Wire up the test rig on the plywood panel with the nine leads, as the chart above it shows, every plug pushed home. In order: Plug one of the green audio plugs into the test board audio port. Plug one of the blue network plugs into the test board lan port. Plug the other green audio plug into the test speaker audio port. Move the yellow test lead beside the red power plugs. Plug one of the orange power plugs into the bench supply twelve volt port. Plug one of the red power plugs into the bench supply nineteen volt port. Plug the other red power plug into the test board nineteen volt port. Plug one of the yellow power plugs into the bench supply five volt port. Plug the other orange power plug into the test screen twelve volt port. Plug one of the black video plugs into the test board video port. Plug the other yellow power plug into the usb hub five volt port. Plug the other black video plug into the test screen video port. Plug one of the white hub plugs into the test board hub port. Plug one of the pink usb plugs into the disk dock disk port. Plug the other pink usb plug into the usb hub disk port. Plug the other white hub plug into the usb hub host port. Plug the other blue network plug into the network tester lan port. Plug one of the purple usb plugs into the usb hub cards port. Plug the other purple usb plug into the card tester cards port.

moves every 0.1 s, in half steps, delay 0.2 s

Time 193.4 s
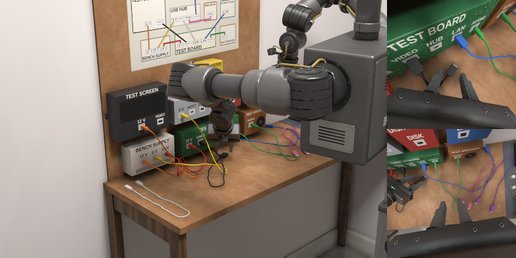C519 R567637714481597518570500572026e620544739 L520683708504582557600500492040e492596619

hold
hold
L500498500500500500479
hold
hold
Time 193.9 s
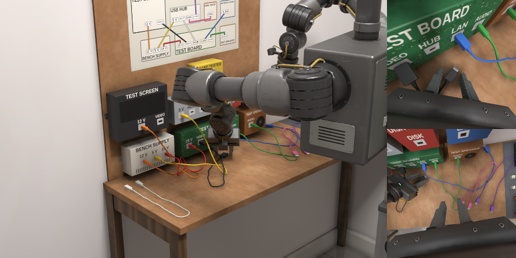C519 R567637714481597518570500572026e620544739 L519685709504582557600500492040e493597620

L502500500
hold
L502500500500500500497
L500502500
L500510500
L500518500500500500490
L500522500500500498490
